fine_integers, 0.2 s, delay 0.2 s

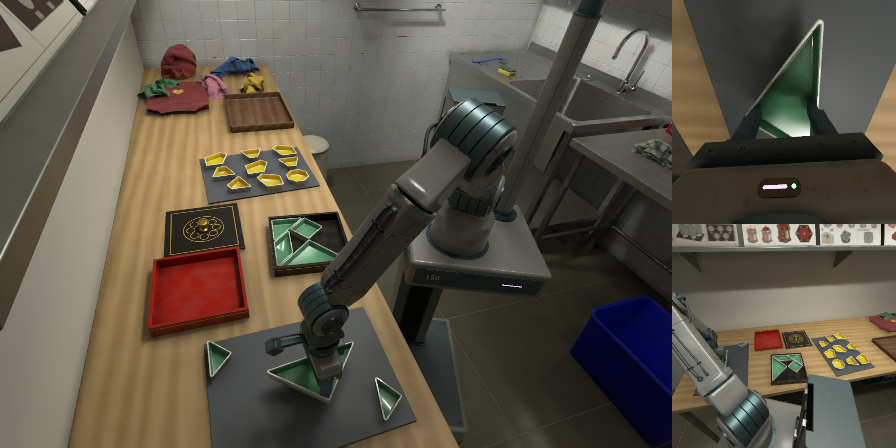R 448 -326 65, 0 -1 -100, -89 -46 0, 65. Base. Camera 839 -303 802, -77 -2 -64, -8 99 6
44798,-32555,6459,26769,-16336,15,6492,0,0,0

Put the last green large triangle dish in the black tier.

35982,-33864,8444,23594,-20662,37,6996,1,-1,2
